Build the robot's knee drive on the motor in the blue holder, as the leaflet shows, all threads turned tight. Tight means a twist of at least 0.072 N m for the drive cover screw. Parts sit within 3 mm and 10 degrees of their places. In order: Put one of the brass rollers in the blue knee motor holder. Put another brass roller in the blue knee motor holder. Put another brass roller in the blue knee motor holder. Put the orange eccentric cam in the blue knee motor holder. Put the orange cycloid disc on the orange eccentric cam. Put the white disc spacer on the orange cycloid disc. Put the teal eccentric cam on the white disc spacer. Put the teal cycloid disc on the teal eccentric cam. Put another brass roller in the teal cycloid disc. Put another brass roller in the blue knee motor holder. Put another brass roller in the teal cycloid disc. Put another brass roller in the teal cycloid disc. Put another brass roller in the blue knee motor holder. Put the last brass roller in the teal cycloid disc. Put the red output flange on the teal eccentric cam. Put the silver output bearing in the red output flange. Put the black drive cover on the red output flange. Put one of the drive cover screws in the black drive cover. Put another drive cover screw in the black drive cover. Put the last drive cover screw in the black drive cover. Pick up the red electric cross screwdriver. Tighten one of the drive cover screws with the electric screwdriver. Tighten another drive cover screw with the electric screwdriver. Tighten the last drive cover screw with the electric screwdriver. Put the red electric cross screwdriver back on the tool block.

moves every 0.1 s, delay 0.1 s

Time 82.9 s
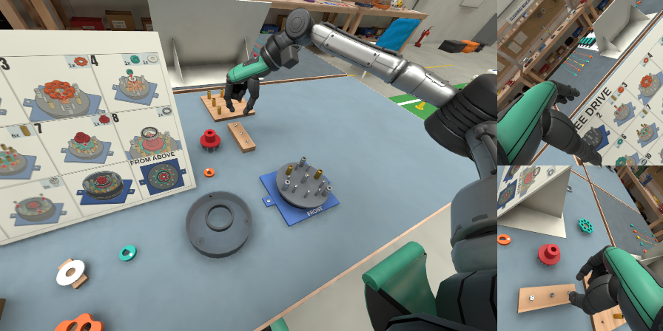C549 R497568367499600499402499522011t515528625i515565625m507544575r490540566l479539559e583527313 L396512296498598517509518402096t515512623i521394624m504394625r487393622l472396602e380517197 E474535

R469510541501521499500e461496514
R480514527502514499500
R490513514502507499500
R497509505501503500500
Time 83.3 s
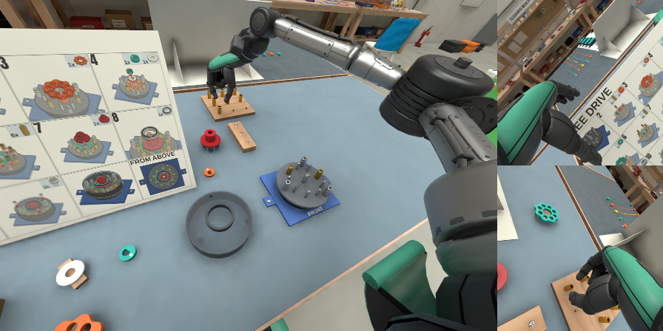C549 R486572382500600499411501545011t515528625i515565625m507544575r490540566l479539559e570526318 L396512296498598517509518402096t515512623i521394624m504394625r487393622l472396602e380517197 E474535

hold
hold
R500500500
hold
